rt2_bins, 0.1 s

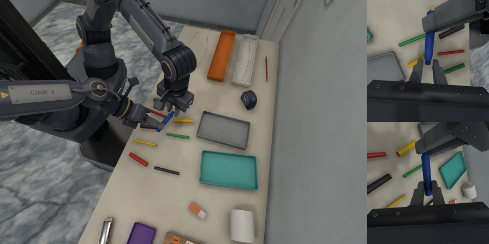R 479 -129 120, 69 13 -71, 72 -23 66, 15. L 508 -59 122, -11 -3 -99, -94 32 10, 20. Camera 647 -368 662, -15 45 -88, 96 30 -1

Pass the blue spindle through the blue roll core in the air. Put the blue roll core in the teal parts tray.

0 128 128 128 128 128 128 255 128 129 128 128 128 128 198
